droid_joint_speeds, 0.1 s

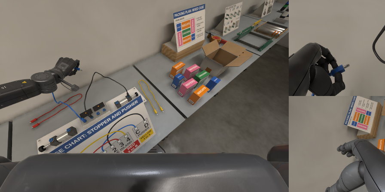R joints 91 64 -27 133 78 -82 145, 366 -182 643, 51 85 -7, 82 -51 -27, 96, tips 15 -12 123, 21 106 124, 4 106 125, -13 107 122, -28 104 102. L joints 95 80 -117 108 -16 -27 79, 544 423 234, 64 27 -72, -75 41 -52, 2, tips 20 -34 106, 19 -57 107, 6 -45 62, -10 -43 56, -22 -42 51. Torso joints 341. Base. Head 0 56. Camera 67 1 640, 55 0 -84, 0 -100 0

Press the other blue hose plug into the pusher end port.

[0.00, -0.01, 0.00, 0.00, 0.00, 0.00, 0.00, 0.00, 0.000, 0.000, 0.000, 0.000, 0.000, 0.000, 0.000, 0.000, 0.000, 0.000, 0.000, 0.000, 0.000, 0.000, 0.000, -0.10, 0.25, 0.01, 0.61, -0.45, -0.08, -0.40, 1.00, 0.000, 0.000, 0.000, 0.000, 0.000, 0.000, 0.000, 0.000, 0.000, 0.000, 0.000, 0.000, 0.000, 0.000, 0.000, 0.000, 0.000, 0.000, 0.00, 0.00, 0.00]
